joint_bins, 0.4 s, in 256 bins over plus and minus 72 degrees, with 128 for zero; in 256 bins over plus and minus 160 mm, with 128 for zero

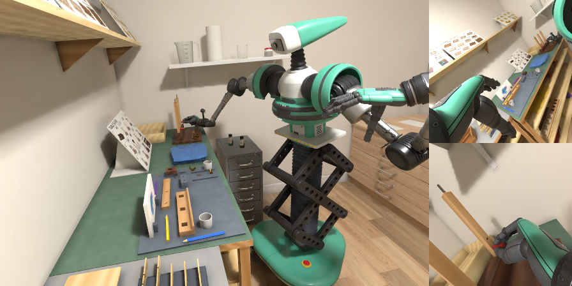R joints 16 86 -71 60 -29 -54 -117, 316 -868 855, 86 -48 -17, -44 -87 20, 5, tips 14 38 124, 23 53 125, 6 62 126, -10 43 56, -21 39 53. L joints -4 49 69 109 122 -107 -40, 290 432 1110, 28 -40 -87, -49 72 -49, 96, tips 15 12 123, 21 -106 124, 4 -106 125, -13 -107 122, -28 -104 102. Torso joints 231. Base. Camera 865 849 1315, -39 -86 -34, -90 44 -8

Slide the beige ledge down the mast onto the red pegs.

128 128 128 128 128 128 128 60 129 122 128 128 136 128 128 132 128 128 127 134 127 127 131 128 128 128 128 128 128 128 255 128 128 128 128 128 128 128 128 128 128 128 128 128 128 128 128 128 128 128
